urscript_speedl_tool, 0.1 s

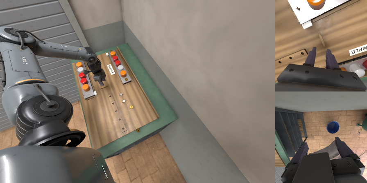R 358 565 -228, 0 100 0, 57 0 -82, 94. L -291 724 490, 0 100 0, 13 0 99, 34. Base. Head 55 61. Camera 832, 0 87 48, 100 0 0

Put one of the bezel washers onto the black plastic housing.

speedl(in_tool([0.000, 0.000, 0.000, 0.00, 0.00, 0.00]), a=5) # right
rq_move(0) # right
speedl(in_tool([-0.157, -0.065, -0.001, -0.01, 0.00, -0.70]), a=5) # left
rq_move(163) # left
set_base([0.000, 0.000, 0.00])
set_head([0.00, 0.00])
